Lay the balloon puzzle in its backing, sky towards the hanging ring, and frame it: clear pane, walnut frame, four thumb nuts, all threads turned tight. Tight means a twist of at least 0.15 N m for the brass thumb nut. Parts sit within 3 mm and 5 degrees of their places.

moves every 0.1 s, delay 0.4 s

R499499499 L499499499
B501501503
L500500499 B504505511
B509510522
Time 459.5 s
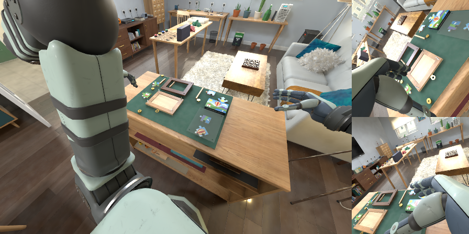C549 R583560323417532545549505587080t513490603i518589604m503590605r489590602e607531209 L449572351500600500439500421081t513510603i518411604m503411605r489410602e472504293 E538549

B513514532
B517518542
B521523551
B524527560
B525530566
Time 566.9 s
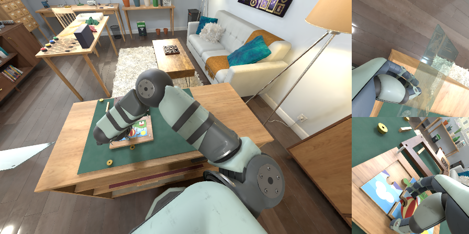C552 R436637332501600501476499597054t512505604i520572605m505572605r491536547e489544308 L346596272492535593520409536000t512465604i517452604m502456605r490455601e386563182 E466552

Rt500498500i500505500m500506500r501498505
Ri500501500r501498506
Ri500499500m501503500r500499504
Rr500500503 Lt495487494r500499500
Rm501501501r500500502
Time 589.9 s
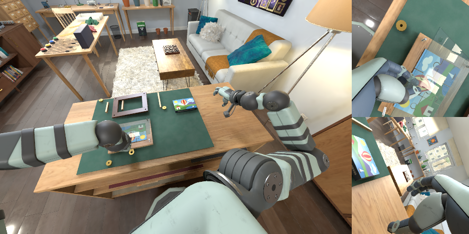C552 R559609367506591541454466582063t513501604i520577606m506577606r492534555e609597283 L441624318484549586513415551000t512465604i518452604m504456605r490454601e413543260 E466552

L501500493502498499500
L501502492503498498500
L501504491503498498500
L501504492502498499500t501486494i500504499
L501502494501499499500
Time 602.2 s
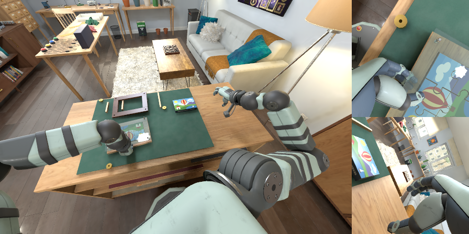C552 R559609367506591541454466582063t513501604i520577606m506577606r492534555e609597283 L439636316484561578502422562016t513475604i518446605m503449602r489446602e409553262 E466552

L502501493m499492503
L502501492m500493503
L502500491i500500501
L502498489m501494502
L503496488i500501500
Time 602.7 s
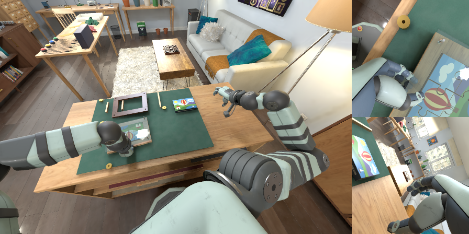C552 R559609367506591541454466582063t513501604i520577606m506577606r492534555e609596283 L440636314484561577502422562017t513475604i518446605m502445605r489446602e409552262 E466552

L504493487m501503499
L504491487m501506498
L502494491m501506498
hold
hold
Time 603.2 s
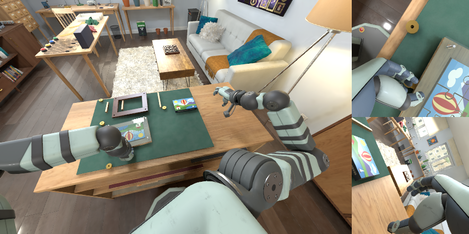C552 R559609367506591541454466582063t513501604i520577606m506577606r492534555e609596283 L442635309484561578502422562020t513475604i518446606m503439607r489446602e409552261 E466552

Lm500501500
L500497498
L501485497500501501500
L501474496e503475492
L501480496e501485494
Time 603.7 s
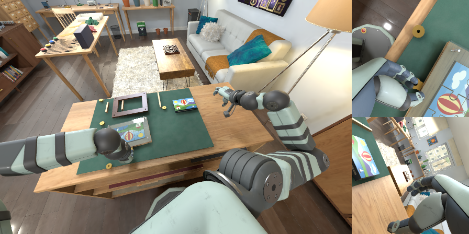C552 R559609367506591541454466582063t513501604i520577606m506577606r492534555e609596283 L442633307484561578502422562017t513475604i518447605m504446605r489446602e408550260 E466552

Le495505499
L499499500499501500500t500502500i500497500m500498500r500497500e494514502
L497494507494509501500t500505500i500494500m500494500r500494500e499498499
L496489513488517502500t500509500i500491500m500491500r500491500e510479498
L495489517486522504500t500511500i500489500m500489500r500490500e520474502
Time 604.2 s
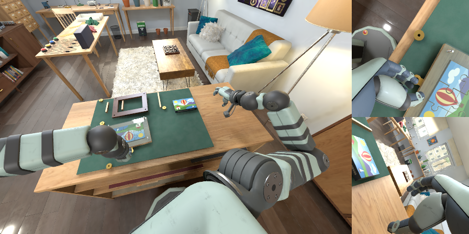C552 R559609367506591541454466582063t513501604i520577606m506577606r492534555e609597283 L443626306484561578504422562017t513475604i518447605m504446605r489446602e409543258 E466552

L495492519486524506500t500512500i500489500m500489500r500489500e530476508
L495495520486524507500t500511500i500489500m500490500r500489500e535483513
L495496521487523509500m500493500
L495496520488523510500
L495496520489524511500
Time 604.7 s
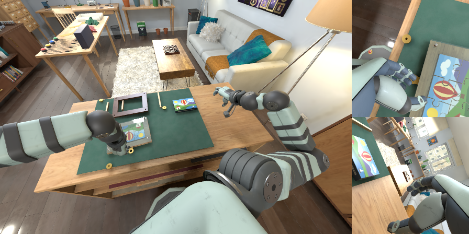C552 R559609367506591541454466582063t513501604i520577606m506577606r492534555e609597283 L441623312500573568525434571036t513485604i518436605m504436605r489436602e412540258 E466552

L496496519491524512500
L497496519492524513500
L496497520494524513500
L496498521495525512500e521513511
L495498520496526511500e508517510
